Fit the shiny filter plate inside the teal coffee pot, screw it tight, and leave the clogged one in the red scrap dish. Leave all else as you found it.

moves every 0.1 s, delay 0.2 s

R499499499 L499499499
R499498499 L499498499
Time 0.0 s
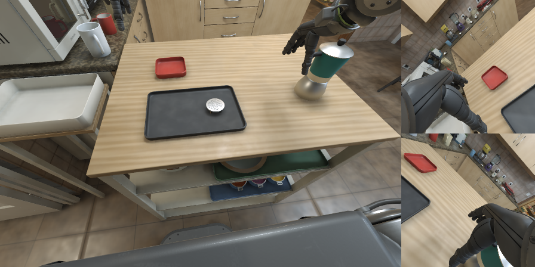C554 R563558352500600500485500599081t513490603i518589604m503590605r489590602l476588586e612510269 L456534357500600500515500401081t513510603i518411604m503410605r489410602l476412586e413497274

R499494499e499495501 L499495499e500496501
R500489498e499489501 L499489498e500490501
R500483498e500483501 L499483498e500483501
R499478498e499478501 L499478498e500478501
R499472499e499474501 L500473499e501476501
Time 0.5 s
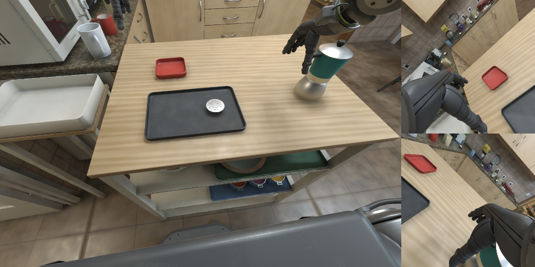C554 R563557352500600500485500599081t513490603i518589604m503590605r489590602l476588586e612509269 L456534357500600500515500401081t513510603i518411604m503410605r489410602l476412586e413496274

R499467499e498472501 L500468499e502474501
R499468499e498472501 L499468499e502474501
R499471499e499473501 L499471498e501475501
R500475498e499474501 L499475498e500476501
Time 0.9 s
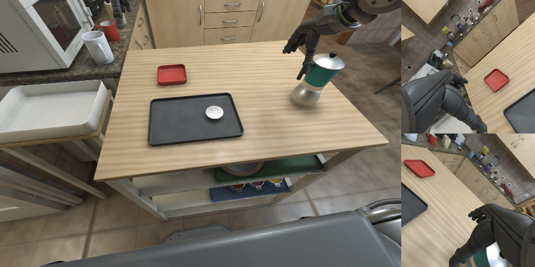C554 R563557352500600500485500599081t513490603i518589604m503590605r489590602l476588586e611509269 L456533357500600500515500401081t513510603i518411604m503410605r489410602l476412586e413496274

R500475499e500475501 L499476499e500476501
R499474499e499475501 L499475499e500475501
R499474499e499475502 L499475499e500475501
R499474498e499474501 L499474498e500475501
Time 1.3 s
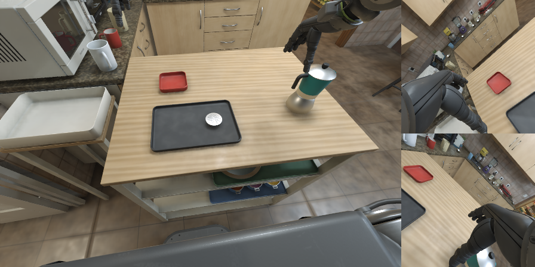C554 R563556352500600500485500599081t513490603i518589604m503590605r489590602l476588586e611509268 L456532357500600500515500401081t513510603i518411604m503410605r489410602l476412586e413496274

R499475498e499474501 L499475498e500475501
R499474498e499474501 L499474498e500475501
R499473499e499474501 L499473499e501475501
R500474499e499474501 L499474499e501476502
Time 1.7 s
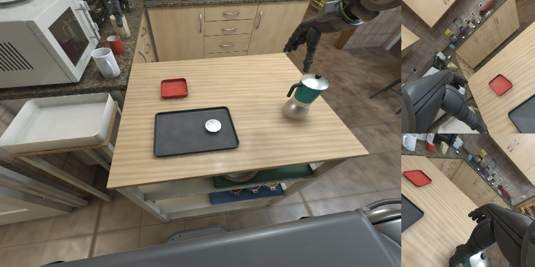C554 R563556352500600500485500599081t513490603i518589604m503590605r489590602l476588586e611509268 L456533357500600500515500401081t513510603i518411604m503410605r489410602l476412586e413496273

R500474499e499474501 L500474499e501476502
R499474498e499474501 L499474498e500476501
R499475498e500475502 L499476498e500476501
R499474498e499475502 L499475498e500475501
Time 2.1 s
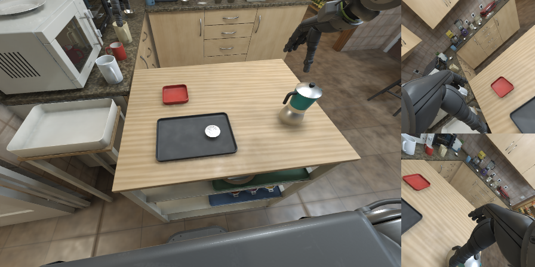C554 R563556352500600500485500599081t513490603i518589604m503590605r489590602l476588586e611509268 L456532357500600500515500401081t513510603i518411604m503410605r489410602l476412586e413496274

R499474499e499474502 L499475498e501475501
R499474499e499474501 L499474499e501475501
R499475499e499474501 L499475499e500476501
R499474498e499475501 L499474499e500476502
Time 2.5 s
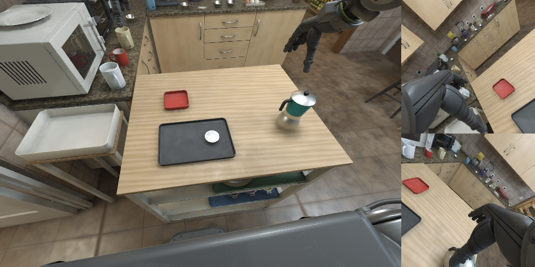C554 R563556352500600500485500599081t513490603i518589604m503590605r489590602l476588586e611509268 L456533357500600500515500401081t513510603i518411604m503410605r489410602l476412586e413496273

R499475498e500475501 L499476498e500476502
R499479498e500476502 L499479498e499476501
R500485498e500480502 L499485498e499481501
R500491499 L499491498e500488502
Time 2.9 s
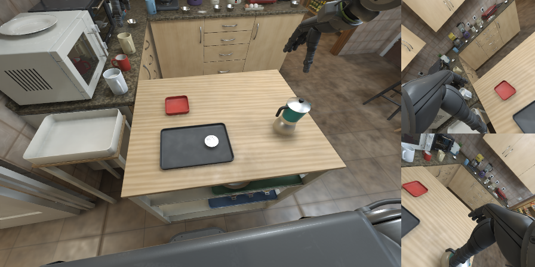C554 R563556352500600500485500599081t513490603i518589604m503590605r489590602l476588586e611509268 L456533357500600500515500401081t513510603i518411604m503410605r489410602l476412586e413496273

hold
R499498499
hold
hold
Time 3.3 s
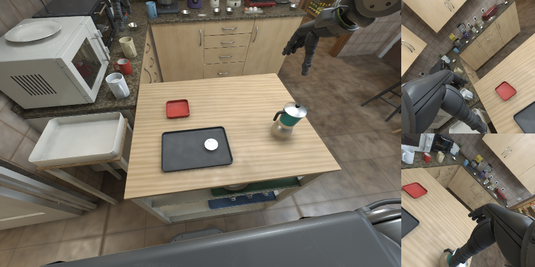C554 R563558353500600500485500599081t513490603i518589604m503590605r489590602l476588586e612510269 L456535357500600500515500401081t513510603i518411604m503410605r489410602l476412586e413497274

B500499499
B501494495
L500499499 B503484489
B506473481
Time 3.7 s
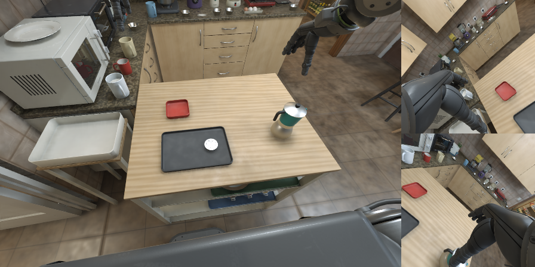C554 R563558352500600500485500599081t513490603i518589604m503590605r489590602l476588586e612509269 L456535357500600500515500401081t513510603i518411604m503410605r489410602l476412586e413497273

B508462474
B509454467
B510447463
B510443460
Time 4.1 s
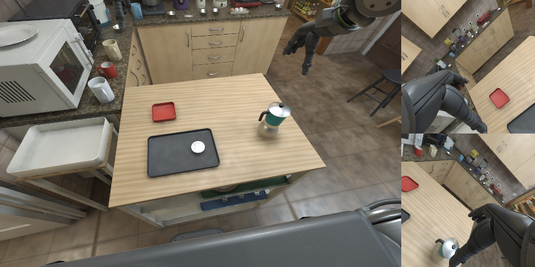C554 R563558353500600500485500599081t513490603i518589604m503590605r489590602l476588586e611510270 L457535358500600500515500401081t513510603i518411604m503410605r489410602l476412586e412497272

B510442459
B510442458
B510444460
B509449463
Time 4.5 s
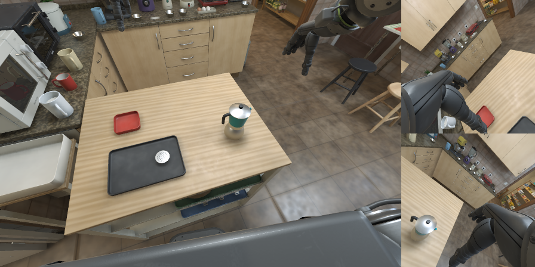C554 R563558352500600500485500599081t513490603i518589604m503590605r489590602l476588586e608509269 L456534357500600500515500401081t513510603i518411604m503410605r489410602l476412586e409496270

B508456468
B507464474
B506474482
B503485489
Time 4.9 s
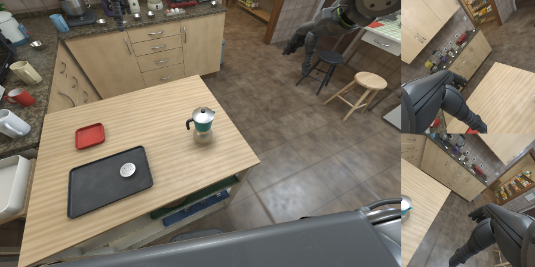C554 R562558352499600499485500599081t513490603i518589604m503590605r489590602l476588586e608509268 L456534357499600500515500401081t513510603i518411604m503410605r489410602l476412586e409496271

hold
hold
hold
hold
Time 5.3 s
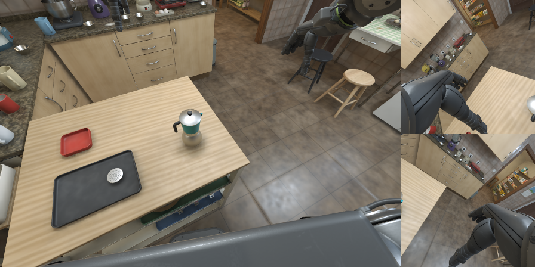C554 R562558352500600500485500599081t513490603i518589604m503590605r489590602l476588586e610509268 L455534357500600500515500401081t513510603i518411604m503410605r489410602l476412586e411497273

hold
hold
hold
hold
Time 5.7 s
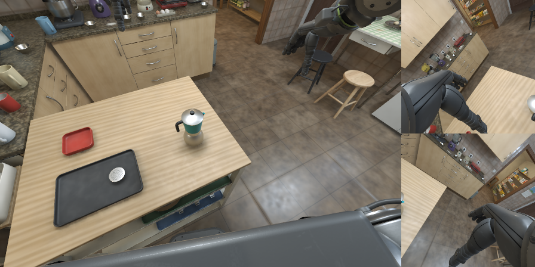C554 R563558352500600500485500599081t513490603i518589604m503590605r489590602l476588586e612510269 L456535357500600500515500401081t513510603i518411604m503410605r489410602l476412586e413497274

hold
hold
hold
hold
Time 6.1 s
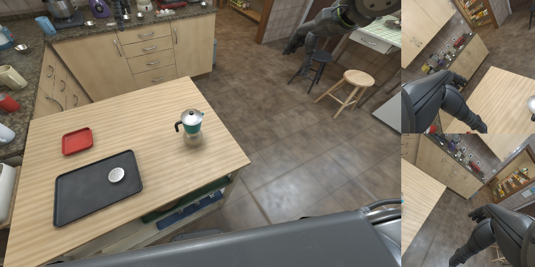C554 R563558352500600500485500599081t513490603i518589604m503590605r489590602l476588586e612509269 L456534357500600500515500401081t513510603i518411604m503410605r489410602l476412586e413497274

Li500499500
Lt500505498i500494497m500497498r500499500
Lt500512494i500489494m500490495r500494497l500497498
Lt498516490i500483490m500484490r500488493l499492494
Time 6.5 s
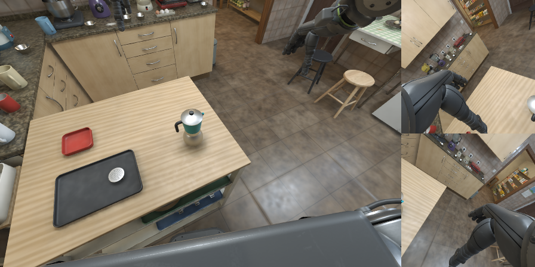C554 R563558352500600500485500599081t513490603i518589604m503590605r489590602l476588586e611509268 L456534357500600500515500401081t513511603i518411604m503410605r489410602l476412586e413497273

Lt500516488i500482487m500484489r500487491l498486488
Lr500487490l498486486
Lt501505495i500497496m500494495r500491493
Li500498497r500494495
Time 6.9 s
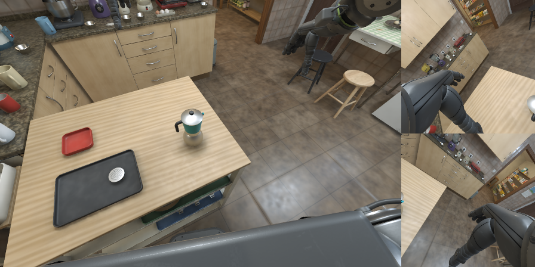C554 R563558352500600500485500599081t513490603i518589604m503590605r489590602l476588586e612509269 L456534357500600500515500401081t512529592i518394594m503393594r489397594l475402578e413497274

hold
Ri500501500 Ll499497497
Rt500495498i500506497m500503498r500501500
Rt499488494i500512493m500510495r500506497l500503498
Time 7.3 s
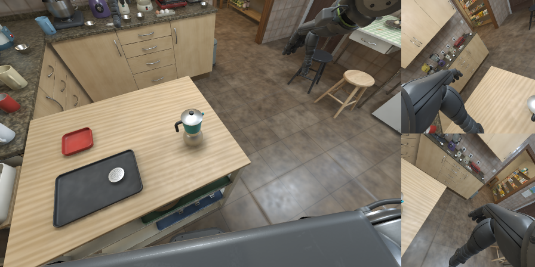C554 R563558352500600500485500599081t513490603i518589604m503590605r489590602l476588586e612509269 L456534357500600500515500401081t513531589i518391590m503389591r489389588l475397573e413497274

Rt500483490i500517489m500515491r500510494l499508494
Rt500485488i500517487m500514490r500517489l498514488
Rt500491492m500509492r500512491l498514486
Rt500496495m500507494
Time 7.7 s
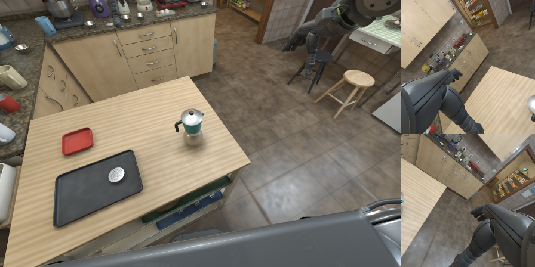C554 R563558352500600500485500599081t512476596i518601598m503602598r489598598l476592583e612509269 L456534357500600500515500401081t513531589i518390590m503389591r489389588l474395570e413497274

Rt500498498r500505495
Ri500501499
Rl499503497
R503503499501502501500
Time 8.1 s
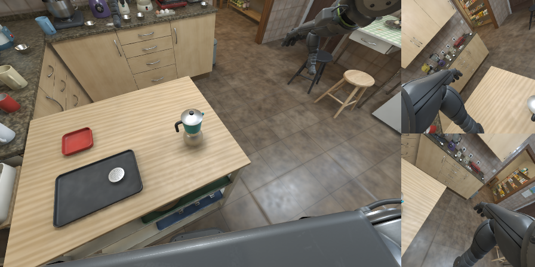C554 R563558352500600500485500599081t512469589i518609590m503610591r489609589l475603573e612509269 L456534357500600500515500401081t513531589i518390590m503389591r489389588l474395570e413497274

R511511500501505503500
R520523502502510505500e515525498
R527536503503514508500e522539496
R529550502504517511500e526553494
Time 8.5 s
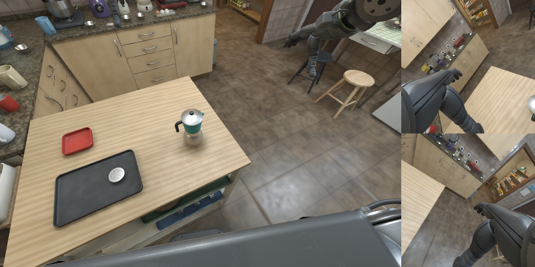C554 R565560353498600500489499599081t512469589i518610590m503611591r489611587l474605570e613511268 L456534357500600500515500401081t513531589i518390590m503389591r489389588l474395570e413497274

R525561500504518515500e526564492
R513571497505519518500
R496575494506518522500
R476575491507517525500e507591491
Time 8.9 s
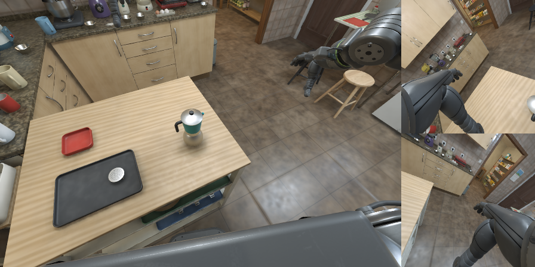C554 R574578354483598507510495599081t512469589i518610590m503611591r489611587l474605570e621528266 L456534357500600500515500401081t513531589i518390590m503389591r489389588l474395570e413497274

R455567489508514528500e496593492
R437555486509511530500e485590493
R423539484510508532500e475591495
R417521483510506533500e467583496
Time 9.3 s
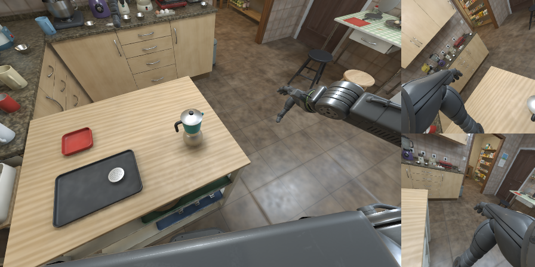C554 R564604352457588520531494595081t512469589i518610590m503611591r489611587l474605570e624559263 L456534357500600500515500401081t513531589i518390590m503389591r489389588l474395570e412497274

R418506482509504532500e463572498
R425493483508503529500e463559499
R438487484507501525500e466545500
R454486487506500519500e474532500
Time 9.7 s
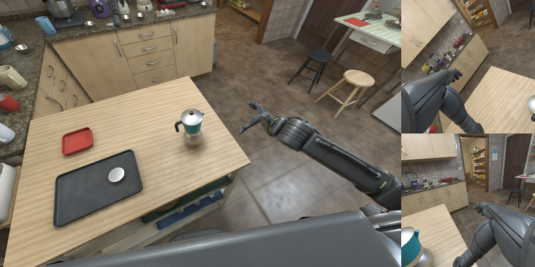C554 R535611347429562533540497592081t512469589i518610590m503611591r489611587l474605570e615589261 L456534357500600500515500401081t513531589i518390590m503389591r489389588l474395570e413497274

R472490490504500513500e483519499
R487494495
R496497498
hold
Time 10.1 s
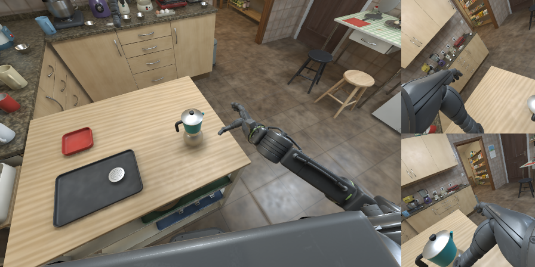C554 R520606343418543537541500591081t512469589i518610590m503611591r489611587l474605570e605602261 L456534357500600500515500401081t513531589i518390590m503389591r489389588l474395570e413497274

hold
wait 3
R500499497
hold
hold
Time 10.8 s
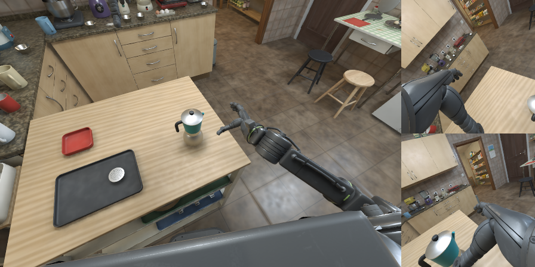C554 R519606343417542537541500591081t512469589i518610590m503611591r489611587l474605570e604603261 L456534357500600500515500401081t513531589i518390590m503389591r489389588l474395570e413497274

hold
hold
R498503500 L504509498500502500500
R496507500 L510520498500503500500
R493514501 L518536497500506500500
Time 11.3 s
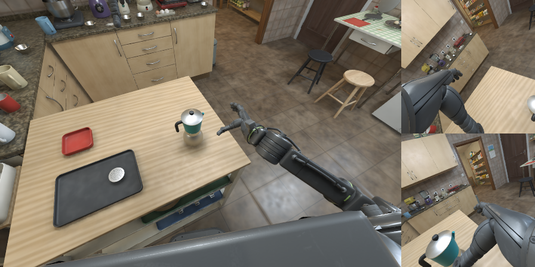C554 R519606343417542537541500591081t512469589i518610590m503611591r489611587l474605570e604603261 L456534357500600500515500401081t513531589i518390590m503389591r489389588l474395570e413497274

R491519502 L524547498500507500500e503509513
R489525503 L528556497500509500500e506511516
R488529504t500502502i500498502m500497502r500497503l501498502 L531559497500509499500e509513519
R487531504501499500500t500508507i500492507m500492507r500492507l502494507 L532562496500510499500e511516522
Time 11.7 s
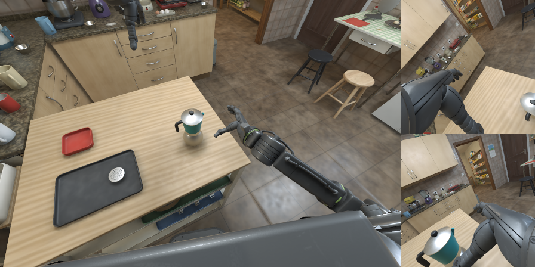C554 R517611344417542537541500591081t512469589i518610590m503611591r489611587l474605570e602606260 L463548357500600500508500400081t513531589i518390590m503389591r489389588l474395570e413499277

R488531504i500499501m500499500r500495505l501496504 L532562496500510499500t500497502i500503502m500503502r500503502l501502502e514518524
R488531503t500509506i500495503m500498501r500495503l501497504 L531562496500510500500t500492507i500508507m500505505r500505504l502506507
R489530503t500499499i500495503m500496503r500496502 L532561497501510500500t500491508i500504504m500505504l502507508
R490527503t500498499i500495504m500496504r500497502l501498503 L532561497501510500500t500498502i500505504m500505504r500504504l501502503
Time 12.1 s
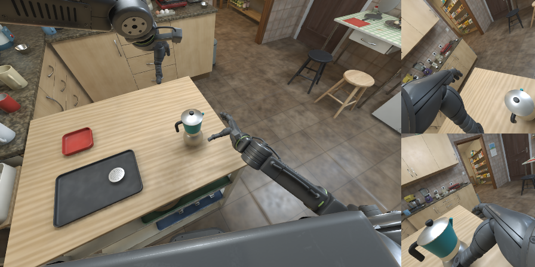C554 R512622346417542537540499592081t512476595i518606593m503607594r489605593l475600575e595611258 L474570356500600500496500400081t513530590i518392591m503391592r489391589l475396571e417504284

R491524503t500499500m500496504r500498502 L531559497500510499500t500501499i500504503m500506504r500504504l501503502
R492521502t500503502i500501500m500499501 L527553496500509499500t500501499r500505503e510540525
R493517501t500511505i500494503m500496502 L522545497500507499500t500498501l500501501e504544522
R495513500t500501500i500499501m500499501 L516533498501505499500t500497502e501539517
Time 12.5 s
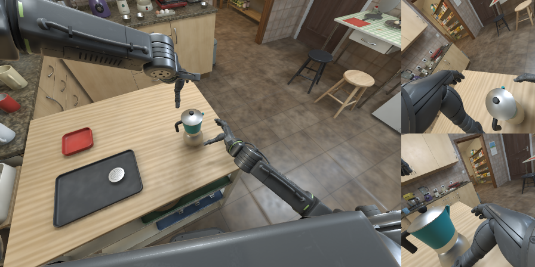C554 R509632347417542537540500592081t512476596i518601597m503602598r489601595l477597578e589616256 L485591356499600500484500401081t513525595i518398597m503398598r489396594l477402578e424513293

R496508500t500503501i500497502m500498501 L511522498501503499500t500497501i500503501m500501500e500529511
Rt500496499i500502499m500501500 L506511498501502500500t500499501i500501500m500499500e500517506
R499501499t500497499 L502504498t500499501m500499500
hold
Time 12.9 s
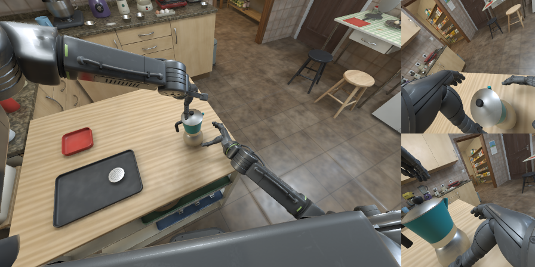C554 R507636348417542537540500592081t512481598i518598599m503600599r489601596l477597579e586618255 L491603355500600500478500402081t513522597i517401598m503400599r489399595l476403579e425526299

Rt500499499 Li500499500
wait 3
L499499498
hold
hold
L499499498
hold
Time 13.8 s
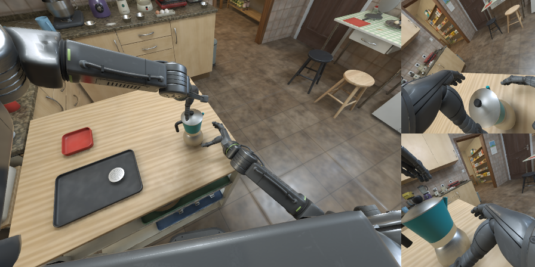C554 R507636348417542537540500592081t513479597i518600598m503601599r489601596l477597579e585618255 L491603355500600500477500403081t513521597i518400598m503399599r489399595l476403578e425528300

hold
R492503502 L500507499
R484508506 L500515499
R475512510e475509513 L500525499e500522506
R470514513 L499530499e499530507
R469515513 L499532499e498531506
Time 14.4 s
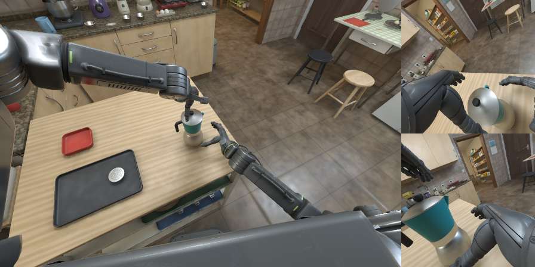C554 R505638349417542537540500592081t513479597i518600598m503601599r489601596l477597579e582619256 L491605355500600500477500403081t513521597i518400598m503399599r489399595l476403578e425529300

R470515512t500502501i500496502m500496502r500497502l500497502 L499530499t500498501i500504503m500504502r500501501l500503502e501526505
R475512509t500505503i500494504m500494504r500495503l500495504 L500524499t500495503i500507504m500506504r500503503l500505504
R482508506m500494503r500495503l500495504 L500517498i500508504m500506503r500503503l500505504
R490504503i500495503m500494503r500495503l499494504 L500509498i500508504m500506503r500504503l500506504
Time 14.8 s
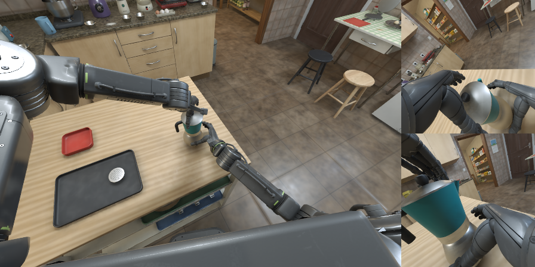C554 R495643354417542537540500592081t513479597i518599598m503600600r490600596l477596580e572622260 L491616355500600500477500403081t513521598i517400598m503400599r489399595l476404579e425539302

Rt500502501i500493504m500494503r500495503l500494504 Lm500506503r500506503l500507504
Ri500493503m500495502r500495503 L500500499i500501501r500506503
Rt500503501m500495501r500495502l500498501 Lt500495502i500501500m500505501r500505503l500505502
Rt500505502i500497501m500495500r500495501l500497501 L500499498t500494503m500505501r500505502l499505502
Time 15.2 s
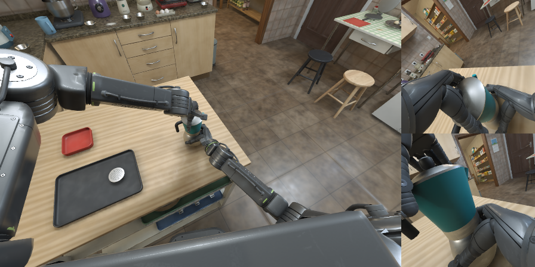C554 R490645356417542537540499592081t512484600i518592603m503592604r490594600l476587586e566623262 L491621355500600500477500403081t513516600i518407603m503408604r490404599l477414587e425542303

Rt500504503i500496501m500494501r500495500l500496502 Lt500497501m500505500r500505501l499505502
Rt500503502i500493500m500494500r500495500l499500500 L500499498t500499500m500505500r500505500l499505501
Rt500503501i500494500m500499500r500495500l500502499 Lm500505500r500505500l500505500
Rt501501500i500496500r500500501l500502499 L500498498m500505500r500505500l500499500
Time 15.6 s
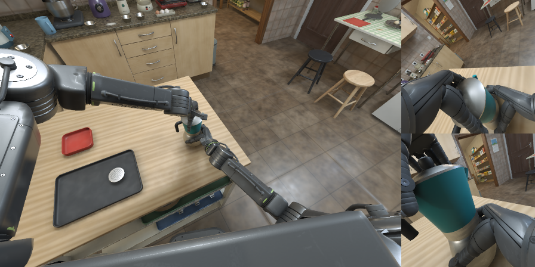C554 R490645356417542537540499592081t512488602i518586605m503586605r490587602l477582589e566623262 L491620355500600501477501403081t512516601i517406602m503414605r490411602l477424591e425542303

Ri500494500r500501500 Lm500505500r500505500l500496499
Lm500501500r500505500l500496499
Rt500502501i500499500m500499500l499500500 Lt500486504i500509503m500503500r500502500l500493497
Rt499516504i500494501m500495501r500498500l500499501 Lt500472505i500516505m500507500
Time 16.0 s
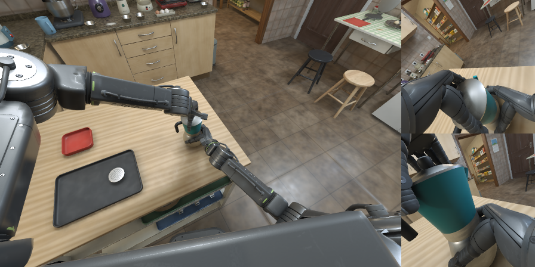C554 R490645356417542537540499592081t513487602i517579605m503585605r490586602l477583588e566623262 L492620355500600500477500403081t513516601i517408603m503419605r490418602l477426592e425542303

Rt500531505i500486501m500491501r500496501l500498501 Lt501461503i500522505m500511500
Rt501539502i500480500m500489500r500494501l500498501 L499500499t501464502m500512499
Ri499479500m500488500r500493501 L499500500500499500500m500514499
R500502500t501538502i499475498m500483499l500497501 L499502501500494500500t500468501i499523504e501507501
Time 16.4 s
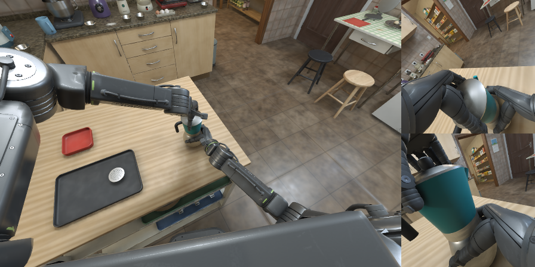C554 R490645356417542537540499592078t513491603i518578605m503584605r489586602l477583589e566624262 L492620355500600500477500403081t513510603i518410604m503418605r490420602l478423591e425541303

R500503500 L500503501501487500500m500516499r500501500e502516502
Rl500498501 L499504501501476500500
Rt500539501m500484499r501493501l501490503 L498504502501465500500t504469501i498521504m500517499r500507501
Rl501496502 L497504502501458500500t508470501i497521504e529506507
